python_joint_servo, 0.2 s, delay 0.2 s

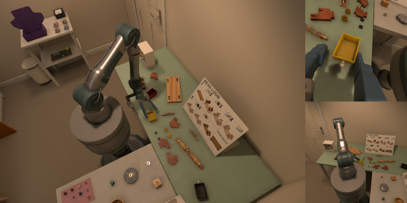R joints 2 59 133 -74 39 15, 275 -159 30, -35 -60 -72, -87 49 2, 73. Torso joints 264. Base. Camera -147 -691 1164, 39 41 -82, 61 -78 -10
arm.servo_j([0.035, 1.031, 2.320, -1.300, 0.682, 0.265])
arm.gripper.move(0.073)
torso.move(0.264)
base.move(0.000, 0.000, 0.000)

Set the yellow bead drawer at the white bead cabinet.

arm.servo_j([0.034, 1.031, 2.319, -1.294, 0.683, 0.260])
arm.gripper.move(0.016)
